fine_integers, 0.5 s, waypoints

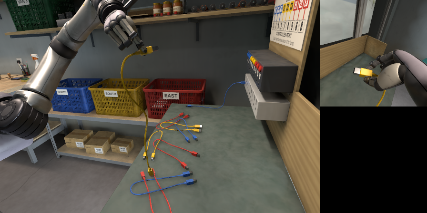R 165 -538 485, 5 -59 -80, -94 -30 16, 2, tips 12 29 103, 20 49 105, 5 38 52, -8 36 46. Base. Camera -171 -757 521, 81 45 -39, 45 -89 -7
16515,-53820,48469,21356,-14833,5477,200,1167,2879,10337,1976,4894,10490,550,3784,5246,-822,3601,4636,0,0,0

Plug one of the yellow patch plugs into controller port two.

10262,-52308,47042,19473,-16625,5385,0,1679,3717,10052,1445,4024,10153,547,3790,5246,-820,3605,4629,-3,-2,-2
